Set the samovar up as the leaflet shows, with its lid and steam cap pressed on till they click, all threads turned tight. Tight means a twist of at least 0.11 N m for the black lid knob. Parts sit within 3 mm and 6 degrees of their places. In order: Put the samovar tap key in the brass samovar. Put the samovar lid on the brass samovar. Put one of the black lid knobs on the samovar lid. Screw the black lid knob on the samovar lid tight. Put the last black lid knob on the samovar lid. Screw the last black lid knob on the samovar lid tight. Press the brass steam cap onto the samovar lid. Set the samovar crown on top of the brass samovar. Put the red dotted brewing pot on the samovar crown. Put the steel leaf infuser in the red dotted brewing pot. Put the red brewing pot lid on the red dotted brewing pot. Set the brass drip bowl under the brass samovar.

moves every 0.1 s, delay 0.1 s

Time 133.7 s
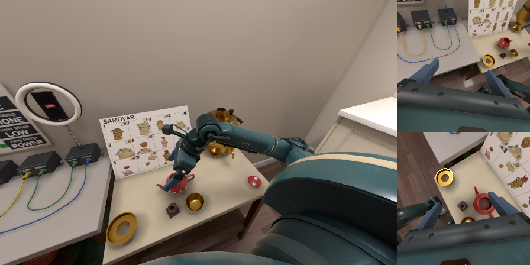C536 R472594323442581496494500600110e574576328 L376566258511570571599500485110e389575164

R499500500
hold
R500500500
hold
R496503496
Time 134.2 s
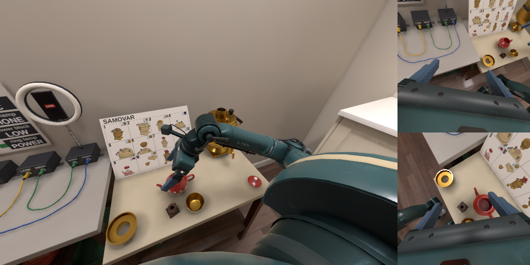C536 R471594323441581497494500600110e573578328 L376566258511570571599500485110e389575164

R490509491
R483516485
R478522481500501499500
R473526477
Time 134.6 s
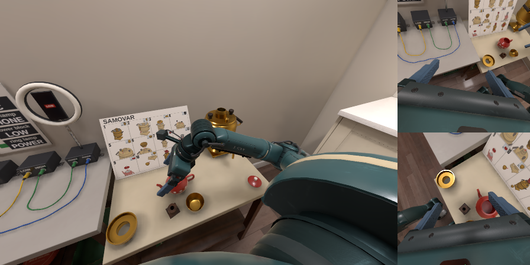C536 R467598319441581497494500600110e569581328 L376566258511570571599500485110e389575164

R469528474500501499500
R468530473
R468530472500501500500
R469529473500502500500
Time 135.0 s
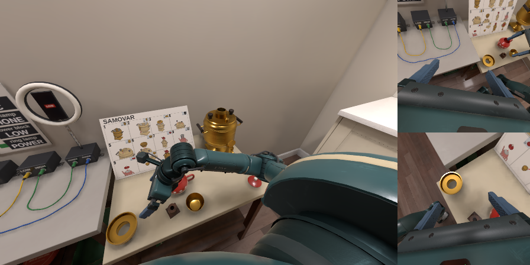C536 R455610308443582498496500600110e555591325 L376566258511570571599500485110e389575164

R470528474
R474526480500501499500
R480522488
R486517494
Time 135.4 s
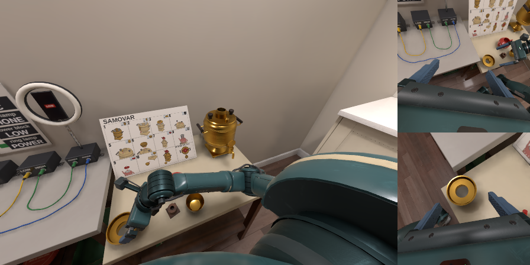C536 R442623297443582499497500600110e542599318 L376566258511570571599500485110e389575164

R491511498
R495506500
R498504500
R499502500
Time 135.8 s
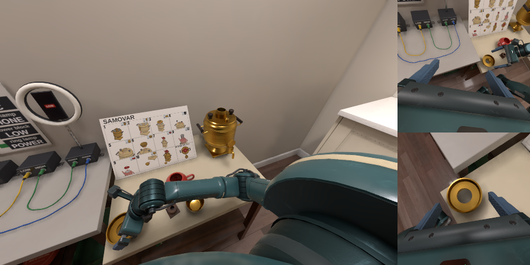C536 R438628296444583499498500600110e539601316 L376566258511570571599500485110e389575164

hold
hold
R499501500
R496506500
R492511500
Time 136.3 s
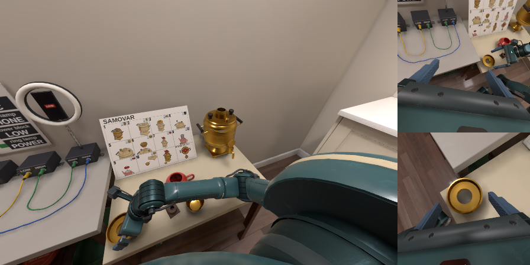C536 R437629296444583499498500600110e539601315 L376566258511570571599500485110e389575164

R490515500
R489516500
R491513501
R493509501499500501500
